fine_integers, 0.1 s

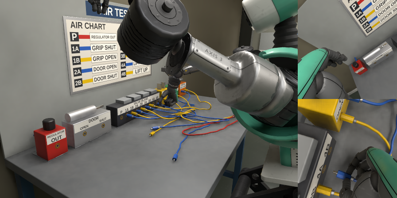R 638 -281 39, 43 54 -73, -6 -79 -61, 1, tips 18 35 106, 19 58 108, 7 45 63, -10 43 56, -22 41 51. L 470 239 487, 0 0 -100, -100 0 0, 96, tips 15 12 123, 21 -106 124, 4 -106 125, -13 -107 122, -28 -104 102. Base. Camera 39 724 404, 54 -80 -27, -83 -56 0
63841,-28119,3866,-24389,2610,-5264,133,1799,3496,10560,1867,5758,10757,654,4498,6266,-986,4291,5559,-2172,4132,5090,46950,23878,48742,22198,-22207,-36,9600,1505,1199,12309,2111,-10566,12423,397,-10620,12530,-1255,-10691,12154,-2813,-10439,10221,0,0,0

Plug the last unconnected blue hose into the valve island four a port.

64439,-27976,3623,-24396,2607,-5265,0,2010,5497,9257,2354,3566,9018,654,4500,6258,-1002,4274,5558,-2134,4132,5098,46990,23887,48719,22197,-22206,-36,9600,1504,1198,12309,2111,-10566,12423,397,-10620,12530,-1255,-10691,12154,-2814,-10439,10221,5,5,0
